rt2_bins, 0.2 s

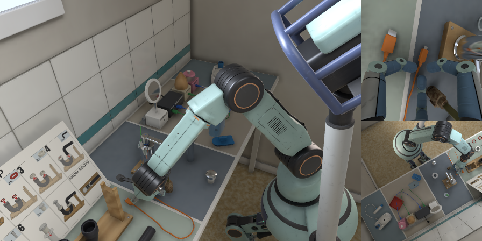R 472 113 25, 26 -46 -85, -56 -79 26, 20, tips 0 -18 132, 15 9 133, -16 9 132. Base. Camera 198 724 855, 17 -77 -62, -98 -19 -3

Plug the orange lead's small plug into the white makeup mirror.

0 129 125 127 128 128 128 219 128 128 128 128 128 128 128 128 128 128 128 128
